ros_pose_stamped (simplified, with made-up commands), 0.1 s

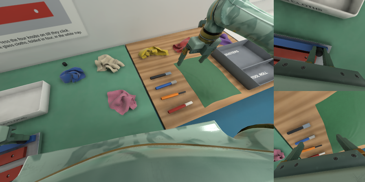R 457 -340 942, 0 0 -100, 0 -100 0, 110. L 243 469 847, 0 -1 -100, 18 -98 1, 22. Base. Head -10 62. Camera 159 -11 1282, 46 -8 -88, -17 -99 0
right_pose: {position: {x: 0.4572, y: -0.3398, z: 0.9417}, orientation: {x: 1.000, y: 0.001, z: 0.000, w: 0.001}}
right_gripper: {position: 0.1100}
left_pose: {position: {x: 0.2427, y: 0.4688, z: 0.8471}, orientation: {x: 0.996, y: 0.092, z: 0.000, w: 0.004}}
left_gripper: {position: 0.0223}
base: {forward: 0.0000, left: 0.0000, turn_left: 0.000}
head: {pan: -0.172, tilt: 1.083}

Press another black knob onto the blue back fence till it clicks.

right_pose: {position: {x: 0.4574, y: -0.3400, z: 0.9415}, orientation: {x: 1.000, y: 0.000, z: 0.000, w: 0.001}}
left_pose: {position: {x: 0.2431, y: 0.4687, z: 0.8420}, orientation: {x: 0.996, y: 0.092, z: 0.001, w: 0.004}}
left_gripper: {position: 0.0000}
